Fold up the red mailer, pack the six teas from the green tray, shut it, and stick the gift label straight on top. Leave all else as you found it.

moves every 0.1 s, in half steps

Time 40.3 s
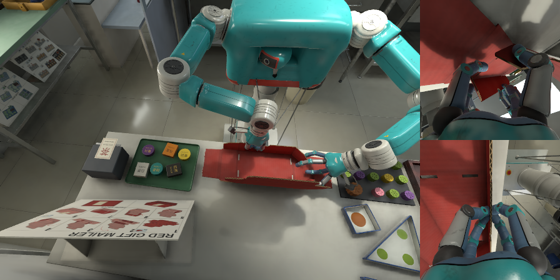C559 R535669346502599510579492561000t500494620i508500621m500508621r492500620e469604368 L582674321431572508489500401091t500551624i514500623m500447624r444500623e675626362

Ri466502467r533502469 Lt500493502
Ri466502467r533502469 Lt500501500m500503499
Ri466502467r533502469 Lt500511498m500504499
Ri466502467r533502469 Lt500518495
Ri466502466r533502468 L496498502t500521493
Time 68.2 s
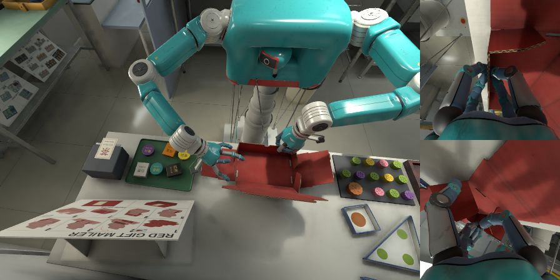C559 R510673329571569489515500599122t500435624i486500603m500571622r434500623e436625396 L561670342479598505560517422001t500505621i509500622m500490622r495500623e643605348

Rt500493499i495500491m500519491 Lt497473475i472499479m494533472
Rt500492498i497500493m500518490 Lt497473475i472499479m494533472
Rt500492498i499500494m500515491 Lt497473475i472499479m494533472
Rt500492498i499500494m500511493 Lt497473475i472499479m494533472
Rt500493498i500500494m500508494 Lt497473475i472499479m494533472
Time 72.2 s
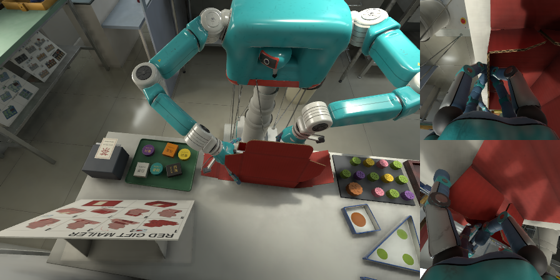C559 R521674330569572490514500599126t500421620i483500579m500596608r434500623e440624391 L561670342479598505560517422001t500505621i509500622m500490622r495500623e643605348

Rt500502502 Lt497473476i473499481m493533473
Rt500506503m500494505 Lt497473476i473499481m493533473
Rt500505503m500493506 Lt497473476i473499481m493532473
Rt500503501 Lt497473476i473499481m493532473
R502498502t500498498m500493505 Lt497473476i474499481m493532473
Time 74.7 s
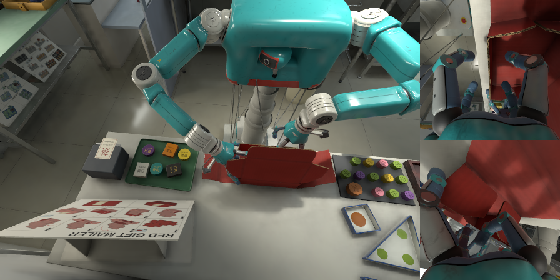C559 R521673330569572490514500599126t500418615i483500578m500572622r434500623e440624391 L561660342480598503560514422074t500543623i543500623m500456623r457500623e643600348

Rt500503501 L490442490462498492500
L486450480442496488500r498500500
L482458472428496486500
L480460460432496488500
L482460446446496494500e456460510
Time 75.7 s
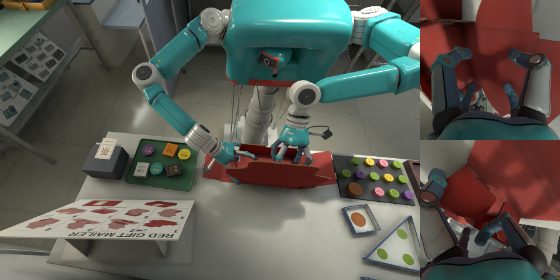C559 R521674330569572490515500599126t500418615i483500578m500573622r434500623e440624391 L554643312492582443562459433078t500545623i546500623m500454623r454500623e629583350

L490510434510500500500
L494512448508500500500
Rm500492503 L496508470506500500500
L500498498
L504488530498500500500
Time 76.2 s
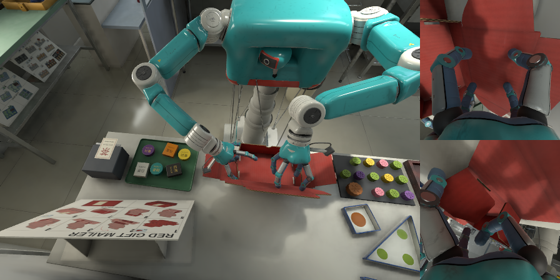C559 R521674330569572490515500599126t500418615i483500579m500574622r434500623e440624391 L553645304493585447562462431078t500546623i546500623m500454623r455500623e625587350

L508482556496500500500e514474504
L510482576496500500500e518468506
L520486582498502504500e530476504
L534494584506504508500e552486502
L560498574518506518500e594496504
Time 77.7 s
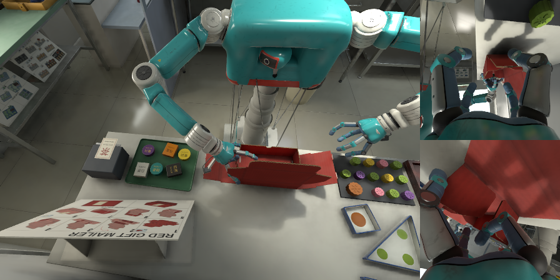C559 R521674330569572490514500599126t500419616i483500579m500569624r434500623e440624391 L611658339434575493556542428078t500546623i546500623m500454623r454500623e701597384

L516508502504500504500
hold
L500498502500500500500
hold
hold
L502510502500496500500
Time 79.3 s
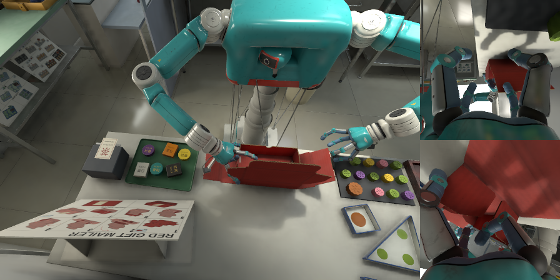C559 R521674330569572490514500599126t500419616i483500579m500569624r434500623e440624391 L604667339428569498547547425078t500546623i546500623m500454623r454500623e698606380

L464480480500534510500
L464482472502528510500
L466488468502518508500
L468490464
L470490462500500504500
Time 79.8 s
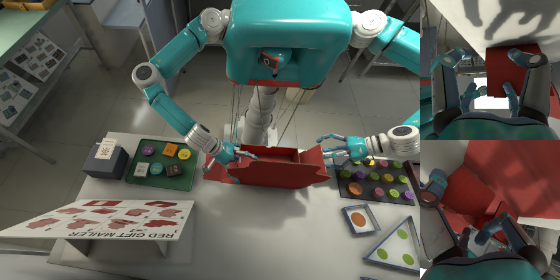C559 R521674330569572490514500599126t500419616i483500579m500569624r434500623e440624391 L595664331424564515527551418078t500546623i546500623m500454623r454500623e689614370

L472492462500496504500
L476494466500492504500
L476494472500490502500
L476494478500488502500
L480496486500488504500
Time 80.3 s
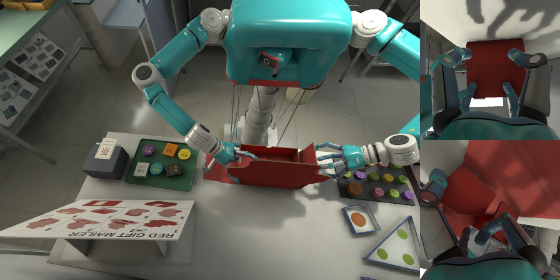C559 R521674330569572490514500599126t500419616i483500579m500569624r434500623e440624391 L588662322422561510531552421078t500546623i546500623m500454623r455500623e683616365

L488496494500490504500
L494496500r498500501
hold
hold
hold
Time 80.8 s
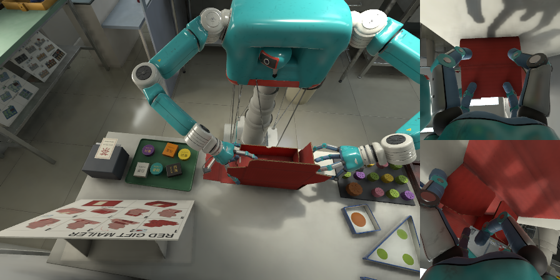C559 R521674330569572490514500599126t500419616i483500579m500568624r434500623e440624391 L586662321420560506533553422078t500546623i546500623m500454623r454500624e683616365

L494498502
L488496502
L480496500500500502500
L474496500500500504500r498500499
L470496502
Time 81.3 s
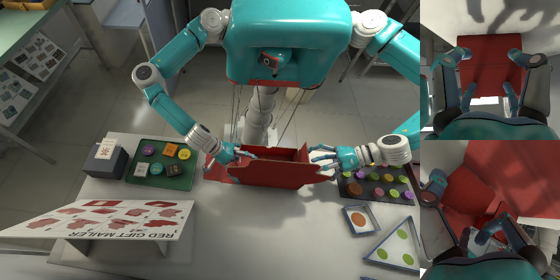C559 R521674330569572490514500599126t500419616i483500579m500568624r434500623e440624391 L582662321419559506533554422078t500546623i546500623m500454623r455500624e680617363

L470496504500500498500
L470500506498500488500r499500500
L470502506498500478500r501500500
L470506506496498468500e456440468
L474512506494496462500
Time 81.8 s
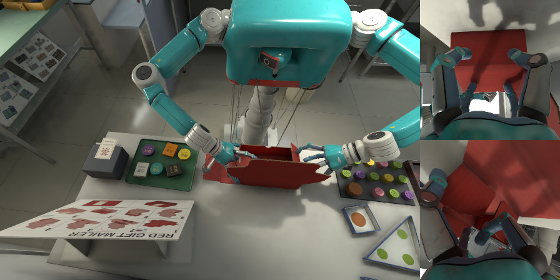C559 R521674330569572490514500599126t500419616i483500579m500568624r434500623e440624391 L575663322428570505540547421078t500546623i546500623m500455623r454500623e672609357

L480512504496498466500m500499501
L488508502498498474500
L496506502498498486500
hold
Lm500500501
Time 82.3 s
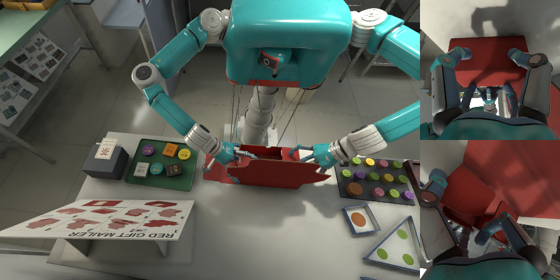C559 R521674330569572490514500599126t500419616i483500579m500568624r434500623e440624391 L572665322442582503549537421079t500546623i546500623m500454623r454500623e665602353

hold
Lt500496500i496500500m500504500r504500500
L498500504498500492500t500488500i488500500m500511500r512500500
L496502504498498486500t500488500r512500500
L492504506498498478500t500488500i488500500m500512500r512500500
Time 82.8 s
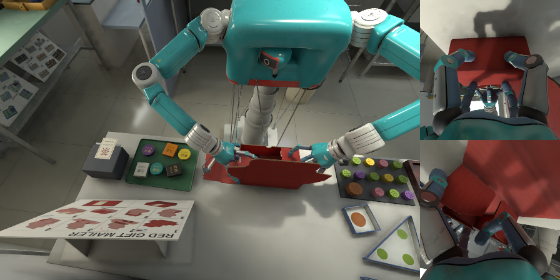C559 R521674330569572490514500599126t500419616i483500579m500568624r434500623e440624391 L572666323446584502551534421066t500537623i538500623m500457624r462500623e662600353

L492506504496498472500t500495500i495500499m500512499r505500500
L492506502496498470500t500500501i494500500m500512499r505500500
L494508504496496468500t500501500i500500499m500506499r504500500
L496510504496498466500m500506500r504500500
L498512500496498466500t500498500i499500500m500502500r501500500
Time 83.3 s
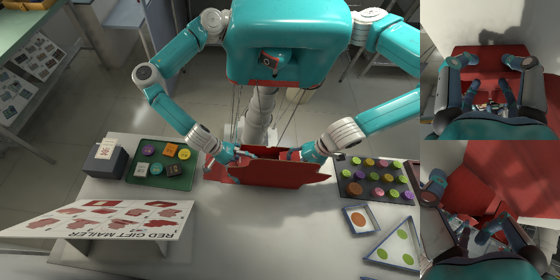C559 R521674330569572490514500599126t500419616i483500579m500568624r434500623e440624391 L571668323472596498560516421054t500534623i533500623m500466623r470500623e649592350

L500512500496498470500t500485496i481500494m500519494r517500494
L502512500496498474500t500480492i473500489m500527489r524500489
Rm500496501 L500512502496500478500t500485494i479500492m500521492r519500492
Rm500495502 L498512502498500482500t500487495i481500493m500513495r515500494
Rm500494502 L498512502498500486500m500510496r511500496
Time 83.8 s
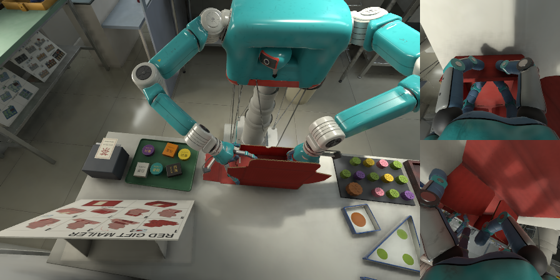C559 R521673330569572490514500599126t500419616i483500579m500567625r434500623e440624391 L571671323494600495562500422025t500521620i522500620m500483618r484500618e637589349

L498518502500500490500t500492497m500509497r509500497
L500522502500500494500t500496499i490500497m500503500r504500500
Rm500494501 L500526502t500498500i494500499m500499502r500500502
L502528504502500498500t500500501i497500500m500496503r497500503
L502528504t500502501i499500501m500494504r495500503
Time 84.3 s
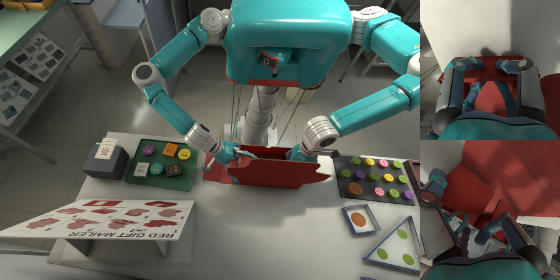C559 R521673330569572490515500599126t500419616i483500579m500565625r434500623e440624391 L571672323499600494563496422028t500523621i522500621m500481619r482500619e634589349

Lt500502501i501500501m500494503r495500502
Lt500502501i502500501m500496502
Lt500502501i502500501r498500501
Li502500501m500498501r498500501
L500502502t500499500i498500500m500504499r503500500
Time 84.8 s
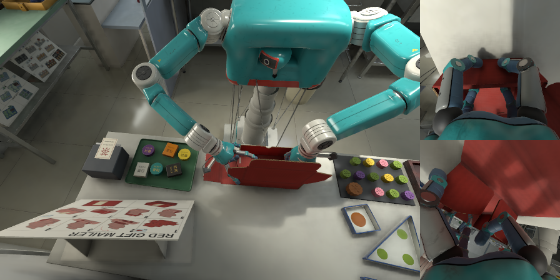C559 R521674330569572490514500599126t500419616i483500579m500565625r434500623e440624391 L571675323500600495562496422039t500526623i525500622m500474622r476500622e633591348

L502500502500500502500t500488495i483500493m500518492r517500493
Rm500494502 L504496502500500506500t500477488i468500481m500533480r532500481
L506494500502498510500t500476487i467499479m500534478r533499479
Rm500494502 L506492500502498510500t500477486i468499478m500530480
L502490500500500510500t500481489i471500481m500519489r520500487
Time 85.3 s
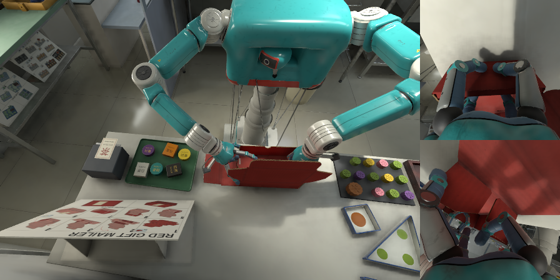C559 R521673330569572490514500599126t500419616i483500579m500562626r434500623e440624391 L573675323494600496563500423012t500516618i516500619m500490615r491500616e637591348

Rm500495501 L504492500500500510500t500481489i471500479m500520487r521500485
L504494502500500510500i470500479m500521486r522500484
L506496502500500510500t500485492i474500483m500517489r518500488
Li475500483r517500488
L504496500502500504500t500482488i472500479m500520485r520500484
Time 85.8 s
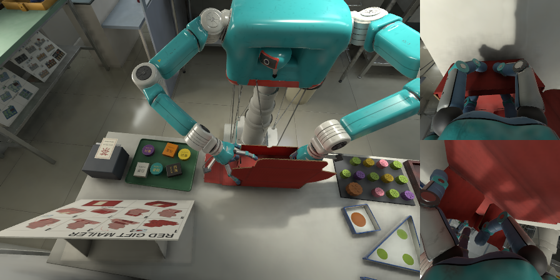C559 R521674330569572490514500599124t500420616i483500579m500558627r434500623e440624391 L573674323487599496563505422012t500516620i516500620m500490617r491500617e643592349

Lt500479486i469500475m500523482r523500480
Lt500480487i469500477m500522483r523500482
Lt500486492i476500484m500515490r516500489
Li477500485m500515491r515500490
Lr515500489
Lt500485491i475500483m500516489r517500488
R498496502 Lt500481487i470500477m500522483r522500482
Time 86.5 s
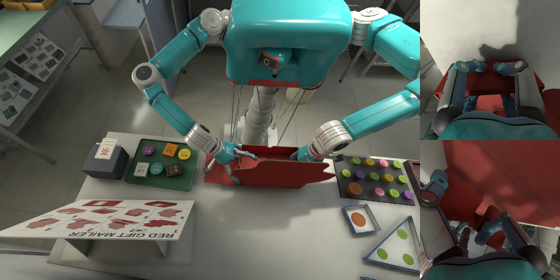C559 R521674330569572490514500599124t500420616i483500579m500557627r434500623e440624391 L574674322486599497563506423012t500516620i516500620m500490617r491500617e643592349

R492494504 Lt500478485i467500473m500525480r525500478
R484492506
R474486508 L500498502498502500500t500481487i469500476m500522483r523500481
R466478510 L498498502498502496500t500486492i476500484m500516490r516500489
R464466510 L498498502498500492500i477500485m500515490
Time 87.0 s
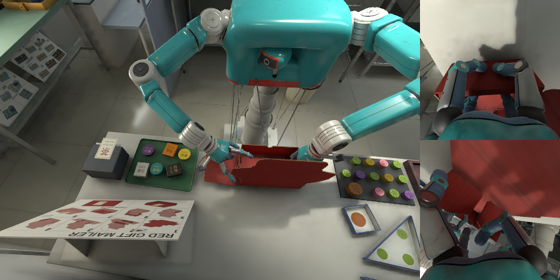C559 R516671331569572490514500599124t500420616i483500579m500557627r434500623e437622394 L574674322487599496562505422012t500515620i516500620m500490617r491500617e642592349

R464456506 L498500502500500490500
R468456504 L500502502500500492500
R478466504 L500502502498500492500
R490480502 L500502502498500492500
L498504502500500492500
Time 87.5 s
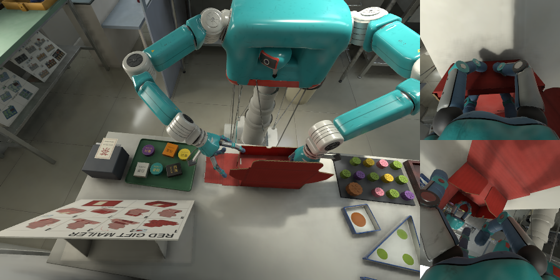C559 R509662332569572490514500599123t500420616i483500579m500557627r434500623e433617398 L573675322496600495563499422012t500516620i516500620m500490617r491500617e638591348

R500498502 L500506502500500494500t500484490i475500483m500516489r517500487
L500506502t500481488i472500479m500520486r521500484
L500506502500500498500t500479485i469500475m500523482r524500480
Lt500478484i467500473m500524480r525500478
R500498500
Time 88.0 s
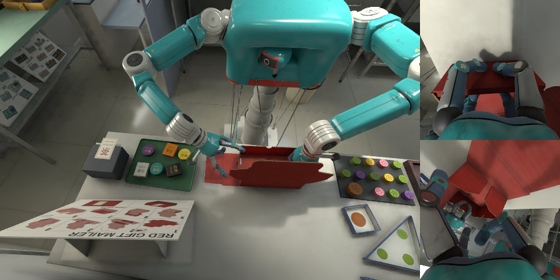C559 R509662332569572490514500599123t500420616i483500579m500557627r434500623e433617398 L573675322499600495563497422012t500516620i516500620m500490617r491500617e636591348

Lr525500479
Rt500522507i509500518m500508496r504500500
R500496500502504502500t500528507i545500542m500500496r511500500
R500494498506510506500i568500542r511500500
R500490496510516514500i562500528m500494498r511500500
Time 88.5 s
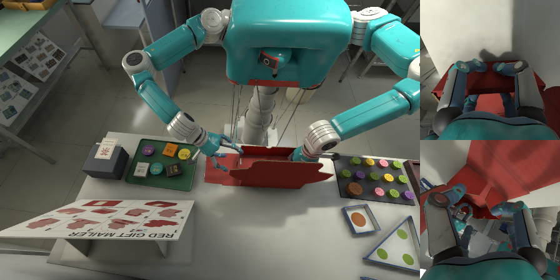C559 R509662332566575489519498598098t500446623i524500621m500557624r443500623e433616397 L573675322499600495563497422012t500515620i516500620m500490617r491500617e636591348

R502486494512520520500m500494499
R502486494514524522500e514458476
R502486494516526522500
R502486494516526522500
R504490494518528524500
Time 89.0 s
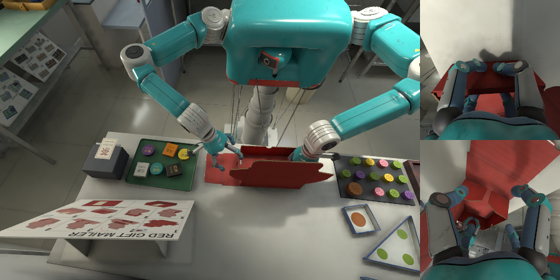C559 R509659330547588488542490590091t500448623i551500623m500552623r448500623e436607392 L573675322499600495563497422012t500515620i516500620m500490617r491500617e636591348

R504494492518528524500
R504498492516526524500
R506500492516526524500
R508502492516526522500
R508502492514524522500
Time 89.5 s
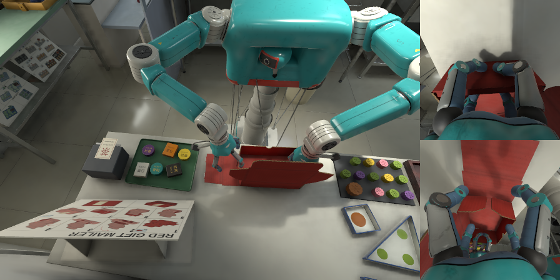C559 R510660328525597494565488575091t500448623i551500623m500552623r448500623e445601383 L573675322498600495563497422012t500515620i516500620m500490617r491500617e636591348

R506502494514522520500
R506500496510518516500
R504500498508512510500
R502498498504506506500
hold
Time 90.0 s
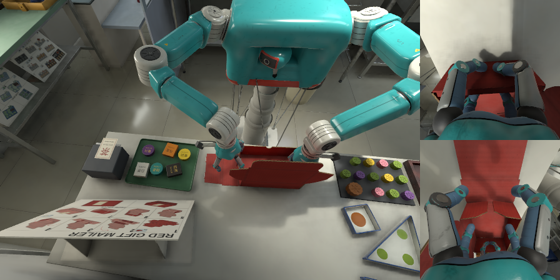C559 R511660327514599499575490565091t500448623i551500623m500552623r448500623e452599377 L573675322499600495563497422012t500515620i516500620m500490617r491500617e636591348

hold
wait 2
R500502502
R500508502
R498512500
R500514500
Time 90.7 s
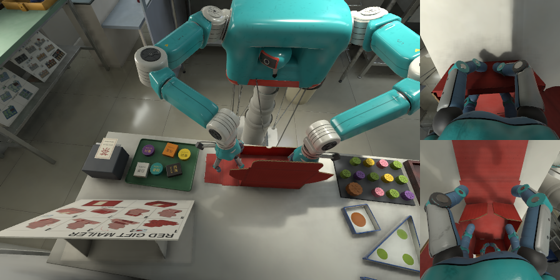C559 R511662327514599499575490566091t500448623i551500623m500552623r448500623e452600377 L573675322499600495563497422012t500515620i516500620m500490617r491500617e636591348

R500512500
R500510500
R500508500
R500506502
hold
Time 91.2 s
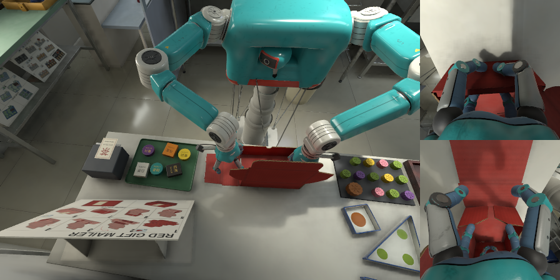C559 R511665327514599499575490566091t500448623i551500623m500552623r448500623e452601377 L573675322499600495563497422012t500515620i516500620m500490617r491500617e636591348

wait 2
R500502502 Lt500479485i468500474m500524481
R500504502 Lt500487492i477500484m500515490r515500489
Rm500499501 Lt500504500i499500498m500494502r494500501
R500506502 Lt500518503i517500503m500477506r476500506
Lt500520503i521500503m500473507r472500506
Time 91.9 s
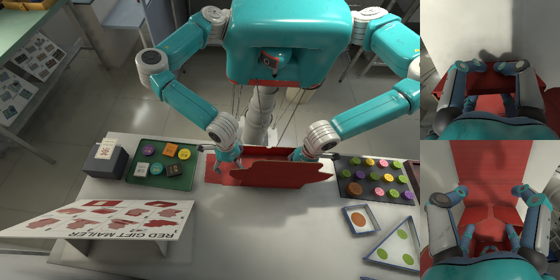C559 R511665327514599499575490566090t500448623i551500623m500552623r448500623e452602377 L574676323499600495563497422020t500520620i517500620m500486618r487500618e636591348

R500506502 Lt500519503i523500503m500474505r473500505
Lt500507501i511500501m500488502r488500502
Li503500500m500497500r497500500
Rr500500499 Lt500498500
Lm500502500r502500500
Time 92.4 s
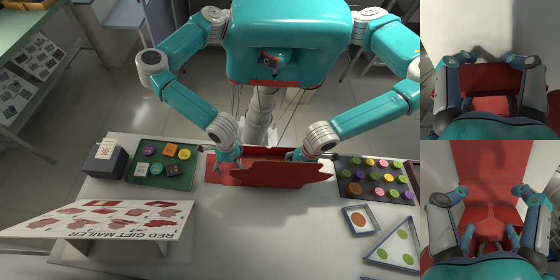C559 R511665327515599499575490566090t500448623i551500623m500552623r449500623e452602377 L573676323499600495563497422059t500536623i536500623m500464623r464500623e636592348

hold
hold
Rr499500501
hold
L500494502
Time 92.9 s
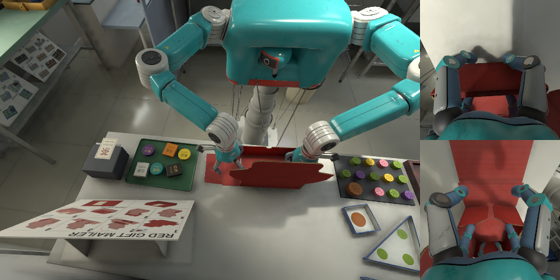C559 R511665327515599499575489565090t500448623i551500623m500552623r448500623e452602377 L573676323499600495563497422056t500535623i536500623m500465623r465500623e636592348

L500482500500498500500
L500466500502498500500
L500446500504496498500
L502436500504496498500
L510440498504496498500
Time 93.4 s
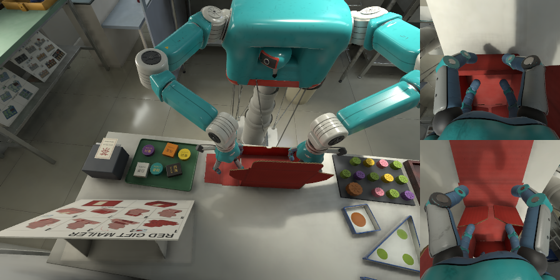C559 R511665327515599499575490566090t500448623i551500623m500551623r448500623e452602377 L574664322500600497565498424056t500535623i536500623m500465623r465500623e637586349

L520454496506498498500
L526476496
L526498498502500500500
L518512500
L506516500
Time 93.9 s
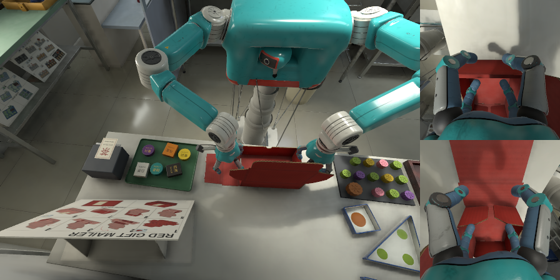C559 R511665327515599499575490566090t500448623i551500623m500551623r448500623e452602377 L579662322500600500565500424056t500535623i536500623m500465623r465500623e642584350

L500514500
L500512502
L502516502
L502520502
Rm500501500
